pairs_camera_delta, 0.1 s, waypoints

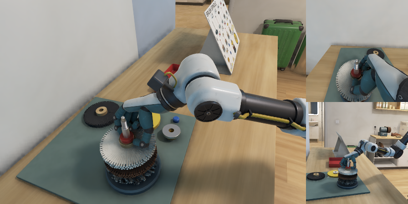R -62 92 456, -32 93 20, -75 -38 54, 21, tips 16 20 106, 17 70 107, 6 44 73, -10 40 65, -21 40 58. Base. Camera 1250, -6 -78 -62

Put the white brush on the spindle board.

position x=+0 y=+0 z=+0 rotation rx=+0.3 ry=+0.2 rz=-0.3 grip=-15 thumb thumb_x=+1 thumb_y=+16 thumb_z=-4 index index_x=+2 index_y=-14 index_z=-6 middle middle_x=+0 middle_y=+0 middle_z=-3 ring ring_x=+0 ring_y=+0 ring_z=-3 little little_x=+0 little_y=+0 little_z=-2 | base forward=+0 left=+0 turn_left=+0.0
